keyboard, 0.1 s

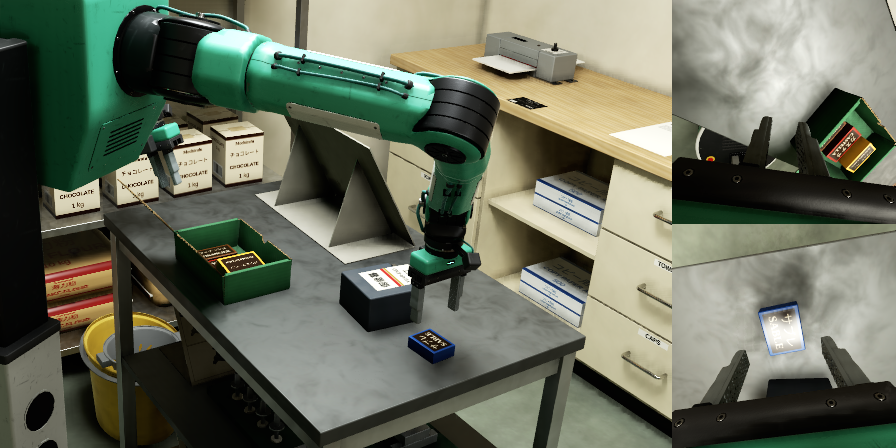R 231 832 1457, 0 100 0, -81 0 -58, 79. L -323 796 1909, 34 93 -15, 84 -37 -39, 26. Base. Camera 1763, 3 42 91, 100 -6 0

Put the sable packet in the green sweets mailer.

R> f7
